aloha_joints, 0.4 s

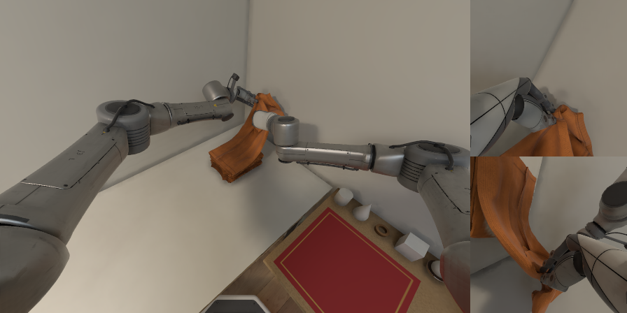R joints 60 47 -78 99 -3 -49 15, 785 -137 219, 81 -39 -43, 42 91 -4, 0, tips 17 39 135, 26 54 135, 7 56 136, -11 50 130. L joints 80 22 -87 54 61 -12 110, 893 -89 251, 11 -87 -49, -97 -19 12, 0, tips 17 -43 135, 27 -58 136, 6 -57 136, -11 -51 132. Torso joints 752. Base. Head 0 46. Camera 138 -1 671, 69 0 -72, 0 -100 0
[1.398, 0.386, -1.522, 0.946, 1.073, -0.207, 1.928, 0.00, 0.017, -0.043, 0.135, 0.027, -0.058, 0.136, 0.006, -0.057, 0.136, -0.011, -0.051, 0.132, 1.056, 0.819, -1.357, 1.736, -0.056, -0.860, 0.268, 0.00, 0.017, 0.039, 0.135, 0.026, 0.054, 0.135, 0.007, 0.056, 0.136, -0.011, 0.050, 0.130, 0.752, 0.000, 0.000, 0.000, 0.001, 0.805]

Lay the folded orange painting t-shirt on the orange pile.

[1.386, 0.360, -1.501, 0.900, 1.063, -0.171, 1.916, 0.00, 0.019, -0.061, 0.128, 0.023, -0.045, 0.132, 0.006, -0.050, 0.133, -0.011, -0.051, 0.132, 1.056, 0.826, -1.363, 1.724, -0.088, -0.851, 0.251, 0.00, 0.018, 0.057, 0.128, 0.023, 0.043, 0.131, 0.006, 0.050, 0.133, -0.011, 0.050, 0.130, 0.752, 0.000, 0.000, 0.000, 0.001, 0.805]
